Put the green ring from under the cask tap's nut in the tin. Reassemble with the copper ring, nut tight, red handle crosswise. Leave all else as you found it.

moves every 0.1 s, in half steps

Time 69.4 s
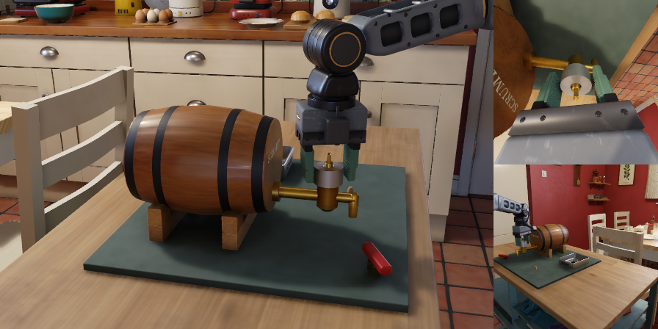C521 R530584450500600500599500511053e610525475

R500500500500390500500
R500500500500390500500
R500500500499388502500
R500498500499388502500
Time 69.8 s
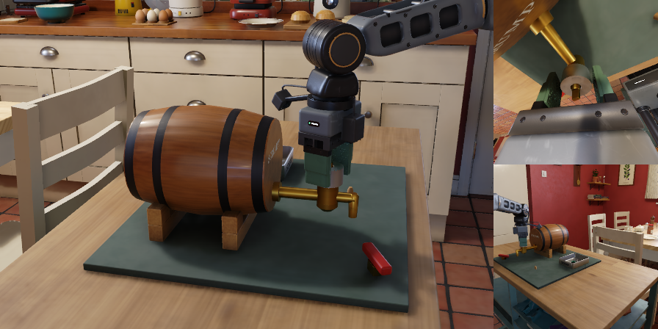C521 R530585449500600500550500586053e610524475

R499498502500388500500
R499500502502388501500
R500500500501388503500
R501498498499388502500
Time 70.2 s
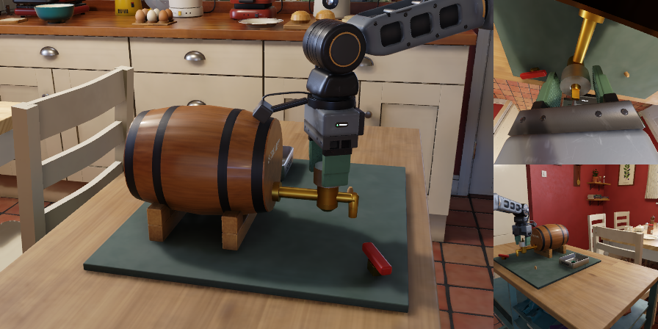C521 R530584450500600500480500598053e611524475

R500500500500388500500
R499502502502390501500
R500500500502390501500
R500498500500388500500
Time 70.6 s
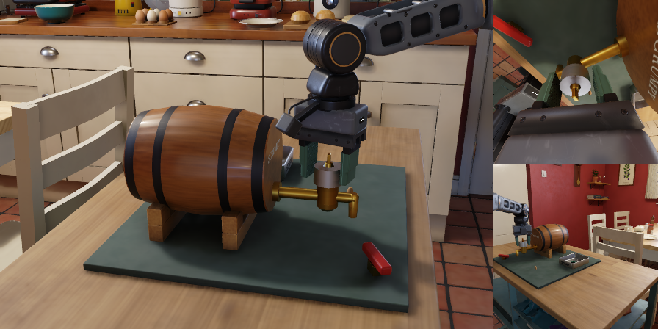C521 R530584450500600500409500542053e610524475

R500500500500388500500
R500500500499396502480
R500500500500430500500
R502500501500476500500
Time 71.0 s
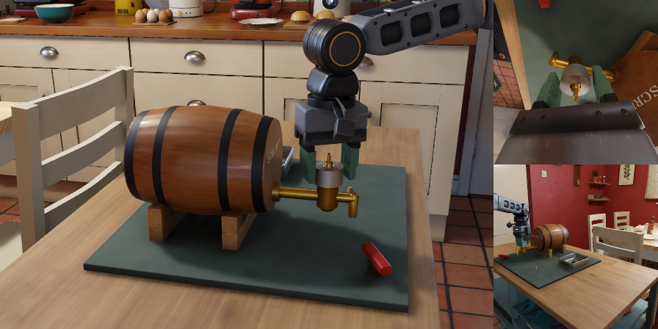C521 R530584450500600500404500473049e610525475

R500500500500538500500
R500500500500588500500
R500500500500608500500
R500500500500612500500
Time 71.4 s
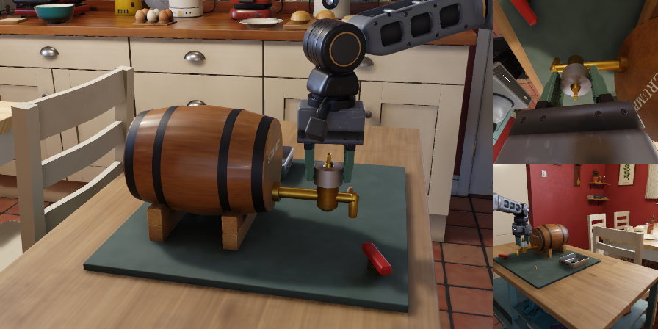C521 R530584450500600500403500522045e611524475

R500500500500612500500
R500500500501612498500
R500500500499612497500
R500500500498612499500
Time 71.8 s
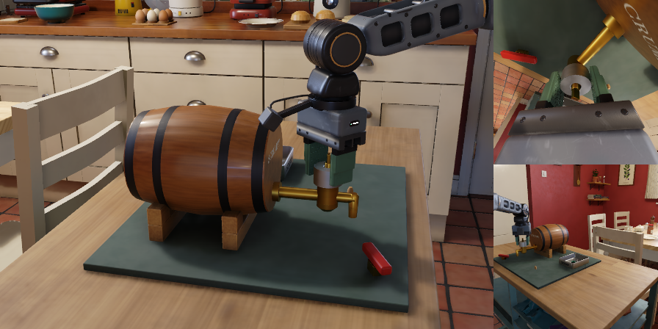C521 R530584450500600501451499587045e611524475

R500500500498612499500
R500500500498612499500
R500500500498612499500
R500500500498610499500
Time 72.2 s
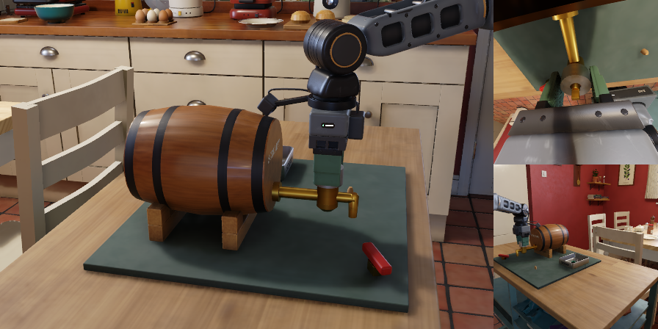C521 R530584450500600501532499595045e611524475

R500500500498612499500
R500500500498612499500
R500500500498612499500
R500500500498612499500
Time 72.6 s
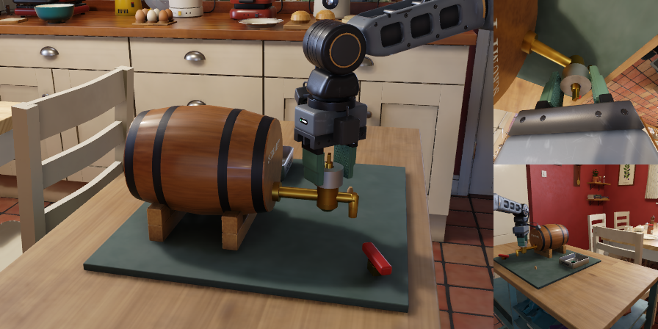C521 R530585450500600501591499541045e610525475

R500500500498612499500
R500500500498612499500
R500500500500612500500
R500500500500604500510
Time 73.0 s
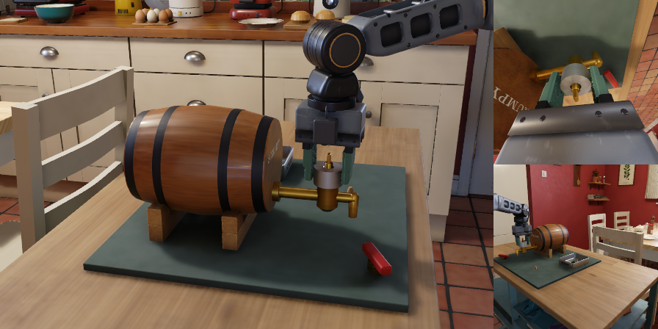C521 R530585450500600500595500470045e610525475

R500500500500568500508
R500500500500530500500
hold
R500500500500502500500
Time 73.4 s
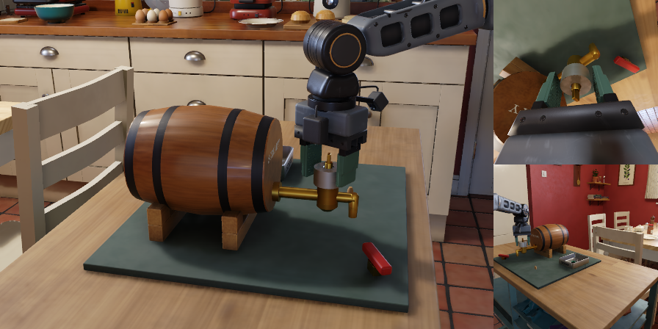C521 R530585450500600500574500433053e610524475

hold
hold
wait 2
R500500500500454500500
R500500500500408500500
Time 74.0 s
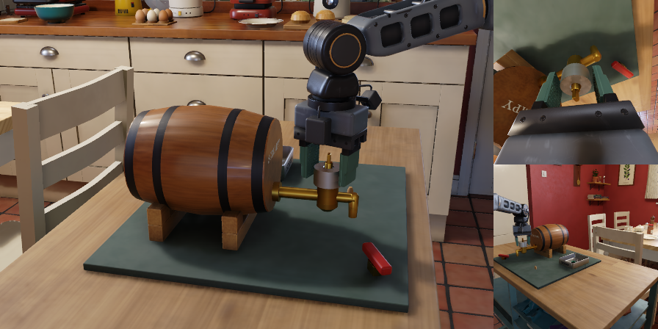C521 R530585450500600500587500451053e610524475

R500500500500390500500
R500500500500388500500
R500500500500388500500
R500500500499388502500
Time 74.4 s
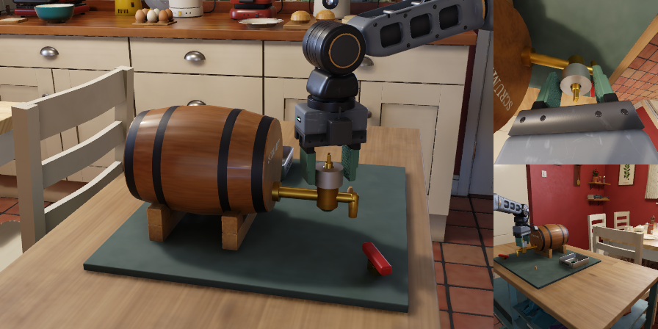C521 R530585450500600500598500521053e610525475

R499500502499388502500
R499500502500388500500
R500500500502390501500
R500500500500390500500
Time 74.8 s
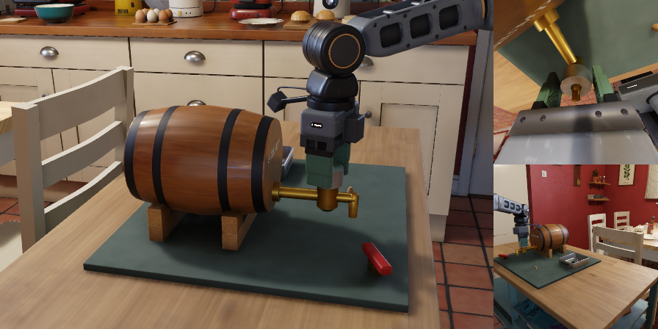C521 R530585450500600500541500591053e610525475

R502498501500388500500
R500500500499388502500
R500500500499388502500
R500500500502388501500
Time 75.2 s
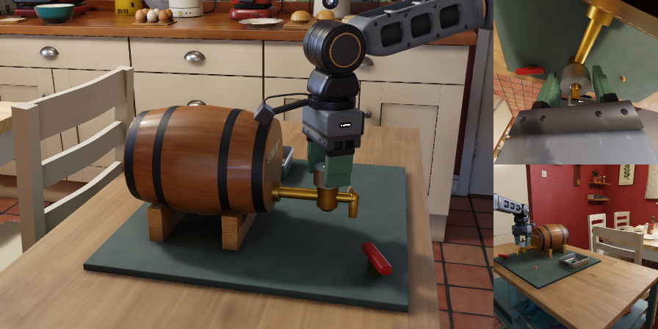C521 R530585450500600500470500595053e610524475

R500500500502388501500
R500500500500388500500
R500500500500388500500
R500500500499390502500
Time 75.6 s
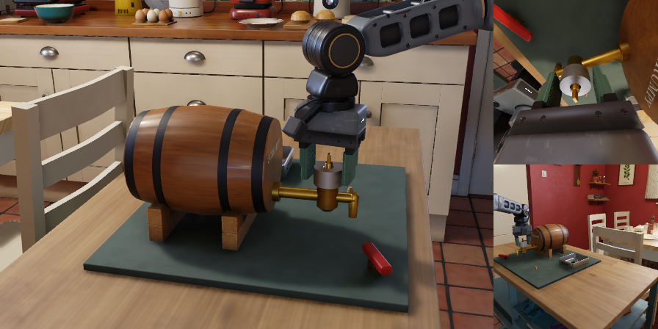C521 R530585450500600500405500532053e610525475

R500500500499390502500
R500500500500396500480
R500500500500430500500
R500500500500476500500
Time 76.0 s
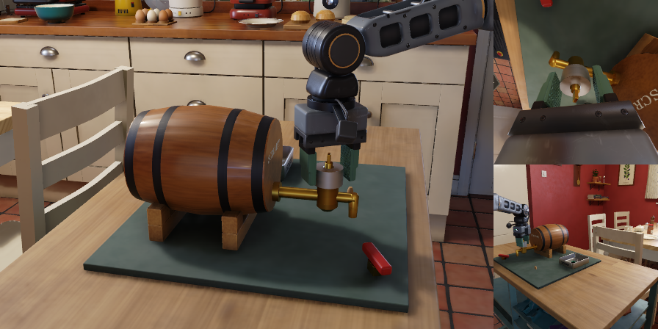C521 R530585450500600500404500472053e610525475

R499498502500538500500
R500500500500586500500
R500500500500606500500
R500500500500612500500
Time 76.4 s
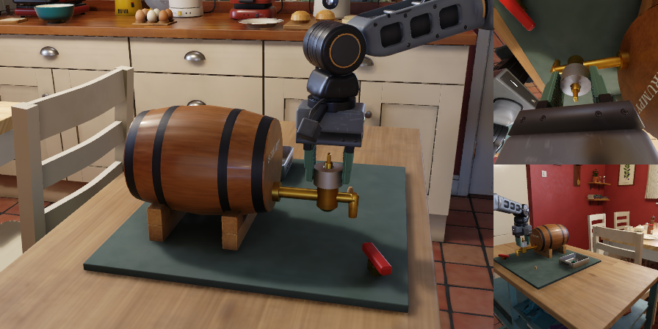C521 R530585450500600500405500532043e610524475

R500500500500612500500
R498500499501612498500
R498500499501612498500
R498500499498612499500
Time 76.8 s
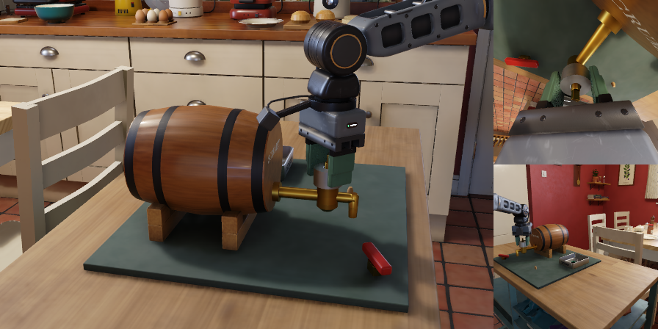C521 R530585450500600501460499592043e611524475

R498500499498612499500
R498500499498612499500
R498500499498612499500
R498500499498612499500
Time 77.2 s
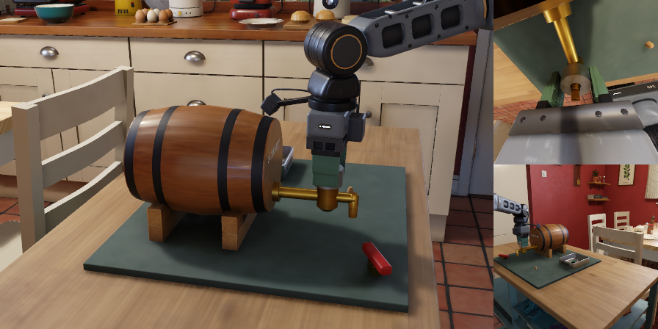C521 R530585450500600501541499591043e611524475

R498500499498612499500
R498500499496612499500
R499500502496612499500
R499500502498612499500
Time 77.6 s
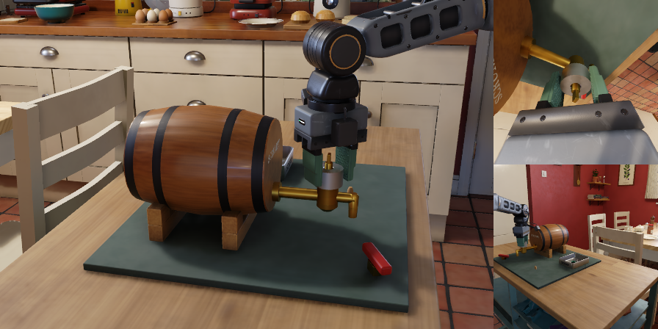C521 R530585449500600501595500531043e610525475

R499500502498612499500
R499500502498610499500
R499500502498610499500
R499500502498606499510
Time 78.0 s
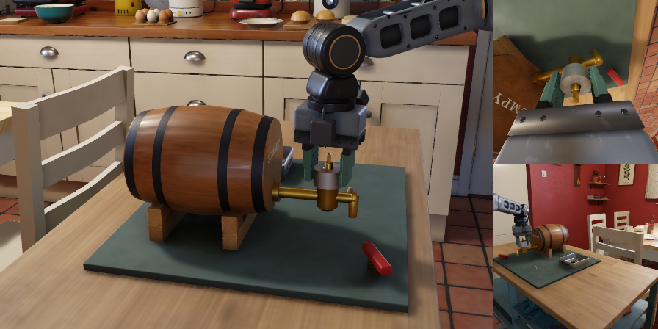C521 R530585450500600500588500452043e610525475

R500500500500570500500
R500500500500524500500
R500500500498464499500
R500500500498414499500
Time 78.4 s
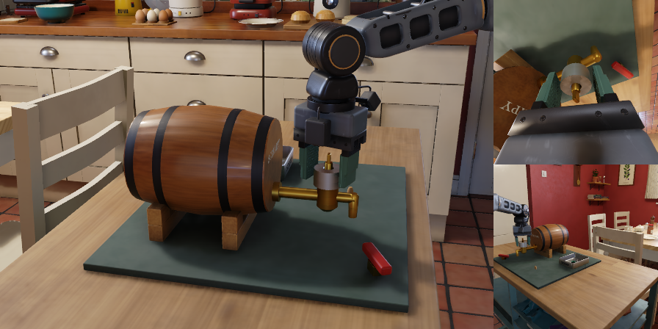C521 R530585450500600500587500451053e610525475

R502500501499392502500
R502500501499388502500
R500500500500388500500
R497500501502388501500
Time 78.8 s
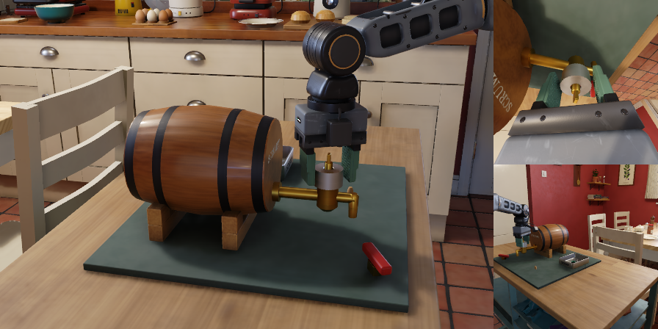C521 R530585450500600500595500531053e610525475

R500500500501388503500
R502498501499388502500
R500500500500388500500
R500500500500388500500
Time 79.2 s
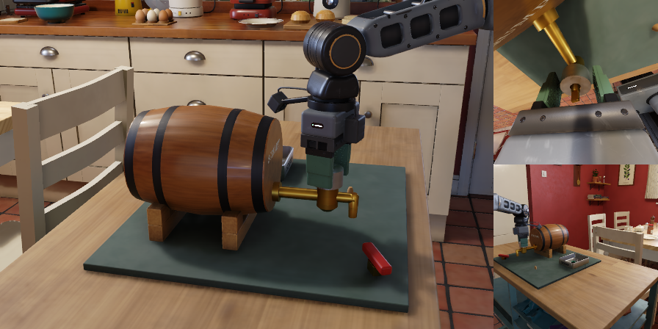C521 R530585450500600500541500591053e610524475

R500500500500388500500
R500500500502388501500
R500500500502390501500
R500500500500390500500
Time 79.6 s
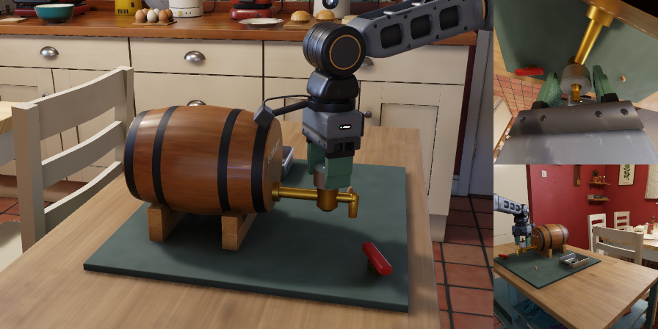C521 R530585450500600500460500592053e610525475

R500500500500388500500
R500500500499388502500
R500500500499388502500
R499500502500388500500
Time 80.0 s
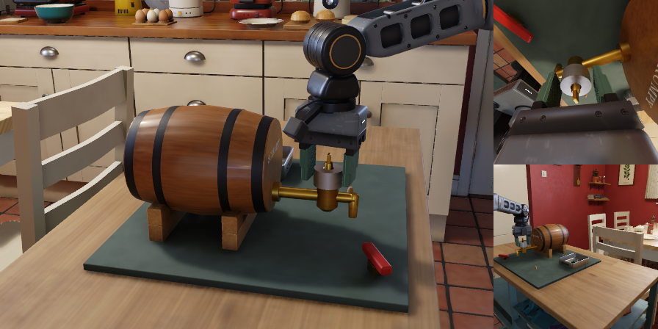C521 R530585450500600500405500532053e610524475

R500500500502388501500
R500500500499396502480
R500498500500432500500
R499500502500470500500
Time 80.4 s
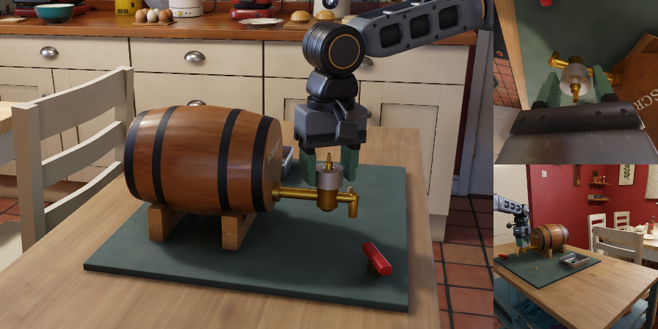C521 R530585450500600500404500471053e610525475

hold
R502500501500498500500
hold
hold
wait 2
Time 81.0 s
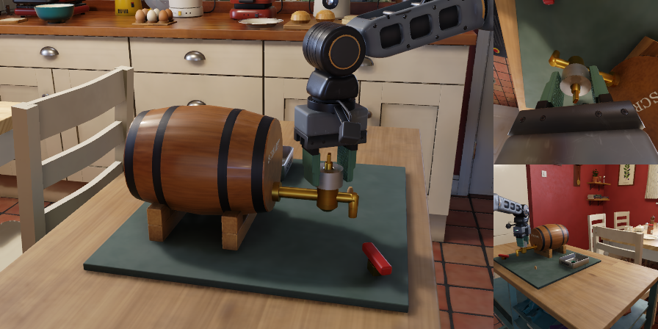C521 R530585450500600500405500469044e610525475

R500500500500546500500
R500500500500592500500
R500500500500610500500
R500500500500612500500
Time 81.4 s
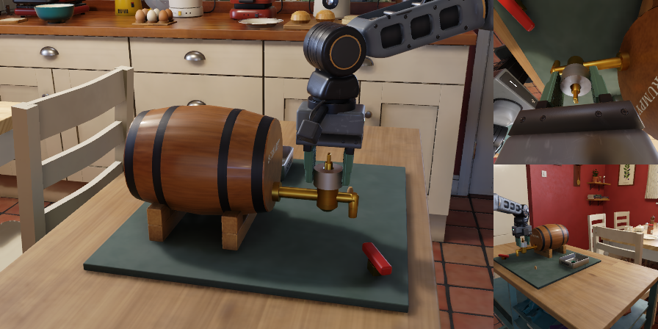C521 R530585450500600500405500532044e610524475

R500500500501612498500
R500500500499612497500
R500500500498612499500
R500500500498612499500
